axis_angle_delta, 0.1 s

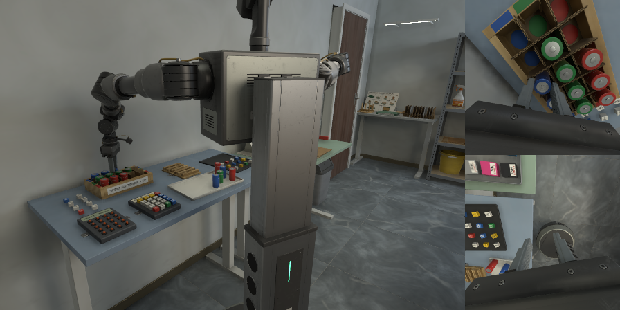R 403 -400 219, 0 1 -100, -78 -63 0, 42. L 626 441 80, 0 0 -100, -92 39 0, 32. Base. Camera -767 511 545, 85 -43 -30, -45 -89 1

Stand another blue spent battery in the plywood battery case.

right position: 0.0 0.0 0.0
left position: 0.0 0.0 0.0; gripper: 4.2
base: 0.0 0.0 0.0
